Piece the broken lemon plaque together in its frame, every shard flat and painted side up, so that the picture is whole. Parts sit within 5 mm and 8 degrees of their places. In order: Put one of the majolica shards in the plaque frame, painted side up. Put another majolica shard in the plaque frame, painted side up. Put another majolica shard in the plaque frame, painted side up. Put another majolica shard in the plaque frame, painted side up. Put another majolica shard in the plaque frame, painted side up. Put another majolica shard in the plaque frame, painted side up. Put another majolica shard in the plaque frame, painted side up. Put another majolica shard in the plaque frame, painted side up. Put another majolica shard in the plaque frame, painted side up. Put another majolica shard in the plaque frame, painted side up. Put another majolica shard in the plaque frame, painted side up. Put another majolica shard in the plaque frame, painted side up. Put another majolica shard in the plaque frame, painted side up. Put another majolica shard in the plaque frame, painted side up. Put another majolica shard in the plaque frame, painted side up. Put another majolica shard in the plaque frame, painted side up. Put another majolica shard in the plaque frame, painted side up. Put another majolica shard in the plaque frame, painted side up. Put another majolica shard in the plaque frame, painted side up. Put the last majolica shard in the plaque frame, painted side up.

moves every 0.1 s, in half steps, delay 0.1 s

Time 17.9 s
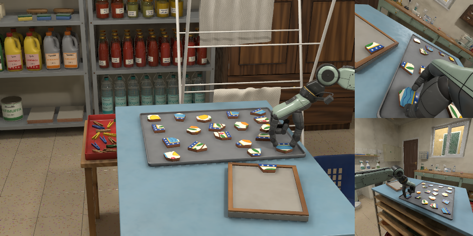C523 R593681629499600491400500504020t520529649i520584650m508552589r486548580e707624618

R500504500t500505500i501494500
Ri501494500
Rt499500500i500497500
Rt500507498i501493498r500500499
Rt501514496i502486496m500500496r500500496
Rt502519495i503481494
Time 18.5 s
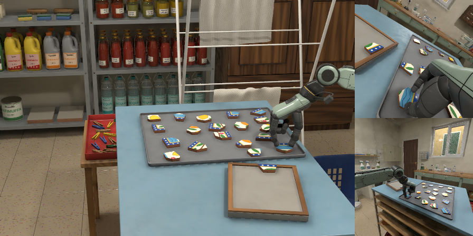C523 R592680629499600491400499504016t520531649i520580651m508552589r486548580e707624618

Rm500500496r500500496
R502502498t501519495m500500496r500500497
R502488498m500500496r500500497
R502472498m500500496r500501497
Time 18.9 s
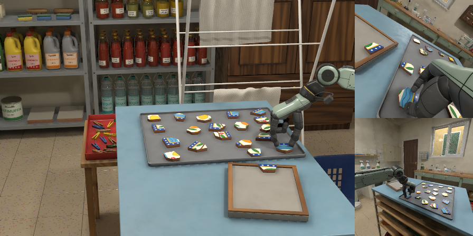C523 R593680629499600491400499504016t520531649i521579650m508553584r486548575e707624618

R498464490500508500500m500500496r500501497
R497464476500518500500
R495470462500530500500m500500497r500501497
R493476452500538500500
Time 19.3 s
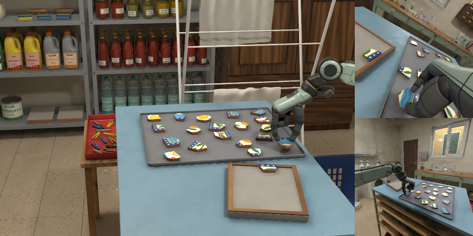C523 R592674626498600491401499510016t519531649i521579650m509553579r486549571e708624617

R493480446500540500500m500501498r500501498
R493486444500542498500
R491494444500544498500m500501499r500502499
R491496444500544500500
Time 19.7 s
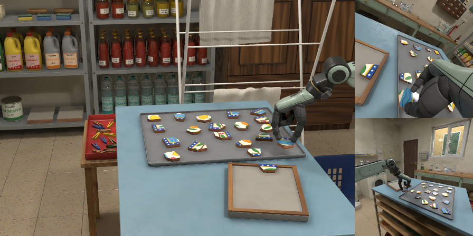C523 R591669615496600492408500540016t519531649i521579650m509554576r486550568e708624615

R491496442500544500500
R490498438500548500500
R488498432500552500500
R488500428498554498500
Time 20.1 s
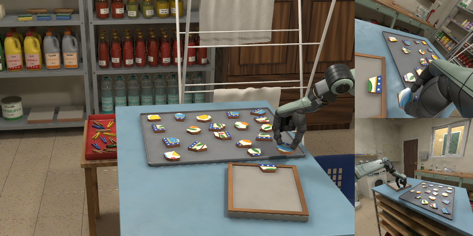C523 R589669602494600494428499569016t519531649i521579650m509554576r486552568e700623610

R488500428498556498500
R488500426500558498500
R488500424498558498500
R488500428498554498500
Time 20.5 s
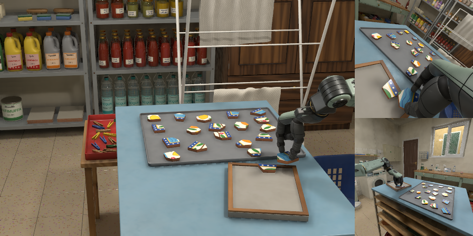C523 R587669587491600497463499593016t519531649i521579650m509554576r486552568e684618599

R488504438498548498500
R491506444498544498500
R493508454498536498500
R495510466498526498500
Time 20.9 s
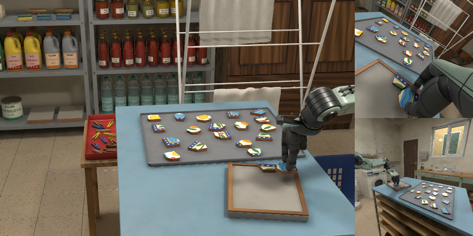C523 R584670573491600500501500600016t519531649i521579650m509554576r486552568e668606585

R497510480500516498500
R498504492
hold
R500500502498500500500
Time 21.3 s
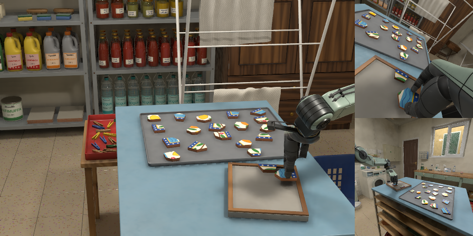C523 R584672567492600502515499599016t519531649i521579650m509554576r486552568e660599579

hold
R502502500500502502500
R504504500500504506500
R504508500500504508500
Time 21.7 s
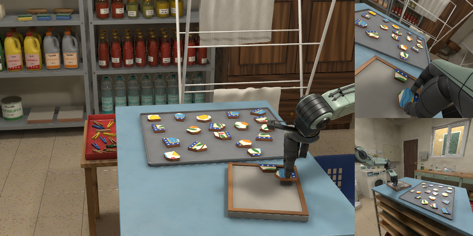C523 R584672567491600501515500599016t519531649i521579650m509554576r486552568e661599580

R502510500
R500510500
R500510500
R500510498
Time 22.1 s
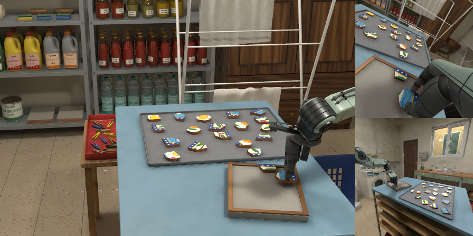C523 R584674568488599502517501599016t519531649i521579650m509554576r486552568e662600580

R502510498
R502506498
R504502500
R502500500
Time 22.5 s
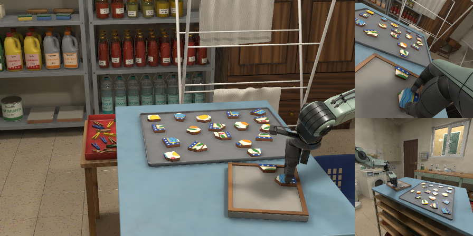C523 R584676567488599502517501599016t519531649i521579650m509554576r486552568e662600580

hold
hold
R500500500i502482495
Rt501513497i501488497m500499503r500498503
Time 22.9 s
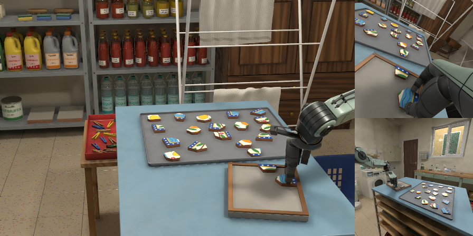C523 R585676567488599502517501599016t519531649i521579650m509554576r486552568e662600580

Rt501504499i500497499m500498509r500499506
Rt500499500i499503500r500496509
Rt500498500i499504500r500497508
Rm499500503r500499506
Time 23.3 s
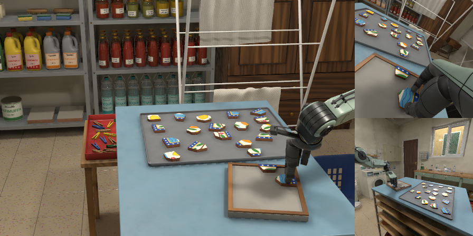C523 R585676567488599502517501599016t519531649i520580650m509552583r486550574e662600580

Rm499500503
hold
R500498500m500500503
R500486500i500499500
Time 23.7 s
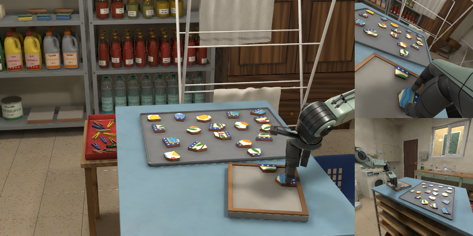C523 R585676567488599501517501599019t519529649i520584650m508552587r486549580e662600580

R500474502t500499500i500500499m500501502
R498470514t501496500i500503500
R495476530t500495500i499505500
R489486554500498500500
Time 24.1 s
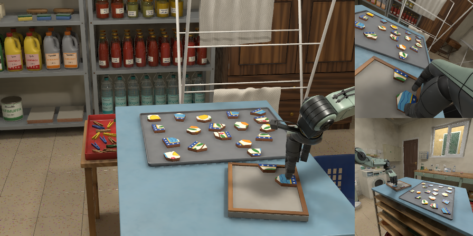C523 R585672568487599501517501599021t519528649i520584650m508552589r486549580e663602581

R484496578500496500500i500502500
R479502603502496498500t500499500
R475500617502494498500
R475500623500494500500
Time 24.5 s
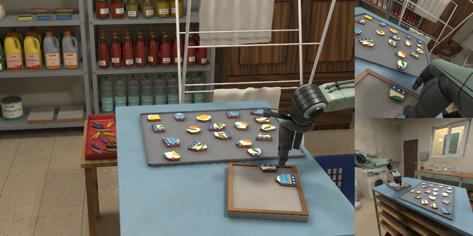C523 R581670585488599501515500599027t519524649i520588650m508553590r486549580e665606590

R477500623500494500500
R475498623500494500500
R475500623502494500500
R475500623502494500500
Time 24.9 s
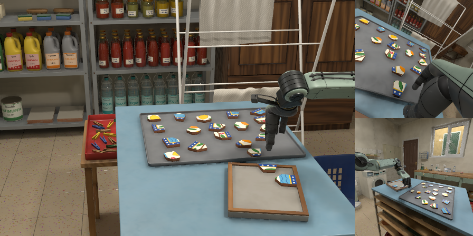C523 R575670612490599500510501600027t519524649i520588650m508553590r486549580e666609602

R473500621502494500500
R473498621500496500500
R475498623500496500500
R475500623502494500500
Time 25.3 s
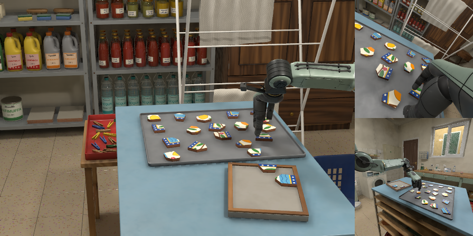C523 R570670638491600499506501600027t519524649i520588650m508553590r486549580e663609612

R475502619502494500500
R477508603502496500500
R482516584502496500500
R487518556
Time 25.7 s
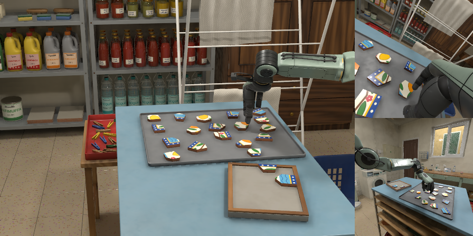C523 R564671664492600499502501600027t519524649i520588650m508553590r486549580e657604623

R491514532500498502500
R496508514
hold
hold
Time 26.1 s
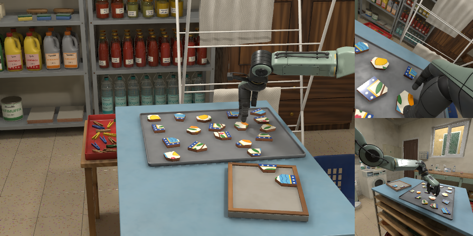C523 R562674673492600499500501600027t519524649i520588650m508553590r486549580e654602627

hold
R498510496502500502500
R498518496504500502500
R498522496
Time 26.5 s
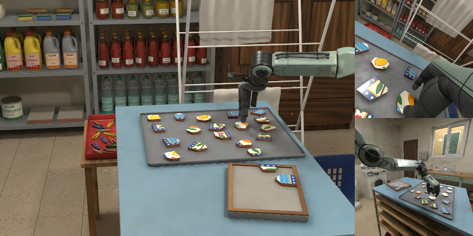C523 R562675673491600499500501600027t519524649i520588650m508553590r486549580e655602627

R498522498502500500500
R500520500
R500514500t500503500i500497500
R500508500t500506500i500494500
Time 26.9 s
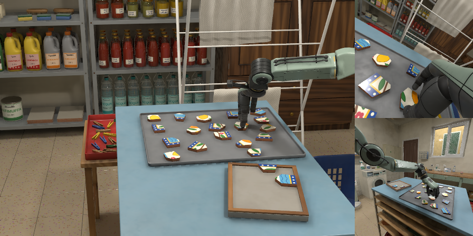C523 R562680672491600501500499600027t519524649i520588650m508553590r486549580e653601627

Ri500494500
R500502500t500505500i500493500
Rt500505500i500493500
Rt500505500i500498500
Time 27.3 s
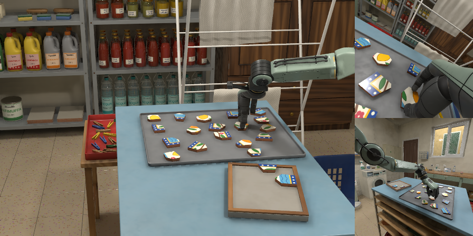C523 R562680672491600501500499600020t519529649i520583651m508552590r486549580e653600627

Rt500505500i500499499
Rt501507498i502490497m500500499r500500499
Rt501513496i502483496m500500496r500500496
Rt502519494i504477494
Ri503477494m500500496r500500496
